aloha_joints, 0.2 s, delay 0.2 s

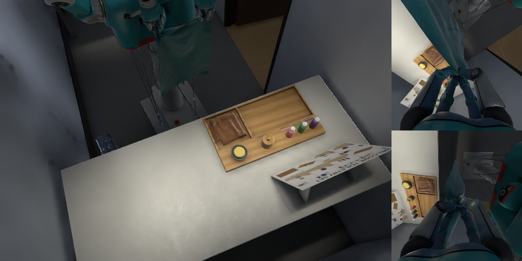R joints 141 49 -99 95 -38 87 112, 345 -80 522, 2 1 -100, -70 71 0, 2, tips 0 -4 124, 6 0 122, 0 11 125, -9 0 124. L joints 119 49 -73 88 -56 105 -109, 393 119 522, 0 0 -100, -100 -1 0, 0, tips 0 9 124, 7 0 124, 0 -4 127, -7 0 124. Torso joints 539. Base. Camera 1196 -291 1355, -41 16 -90, 47 88 -6
[2.077, 0.864, -1.279, 1.541, -0.978, 1.826, -1.910, 0.00, 0.000, 0.009, 0.124, 0.007, 0.000, 0.124, 0.000, -0.004, 0.127, -0.007, 0.000, 0.124, 2.467, 0.852, -1.728, 1.664, -0.670, 1.522, 1.955, 0.01, 0.000, -0.004, 0.124, 0.006, 0.000, 0.122, 0.000, 0.011, 0.125, -0.009, 0.000, 0.124, 0.539, 0.000, 0.000, 0.000]

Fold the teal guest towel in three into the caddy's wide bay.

[2.075, 0.859, -1.281, 1.531, -0.980, 1.827, -1.915, 0.00, 0.000, -0.009, 0.112, -0.018, 0.000, 0.107, 0.000, 0.027, 0.107, 0.019, 0.000, 0.105, 2.461, 0.851, -1.730, 1.657, -0.673, 1.524, 1.947, 0.00, 0.000, 0.016, 0.111, -0.017, 0.000, 0.106, 0.000, -0.018, 0.105, 0.017, 0.000, 0.105, 0.539, 0.028, 0.001, 0.103]
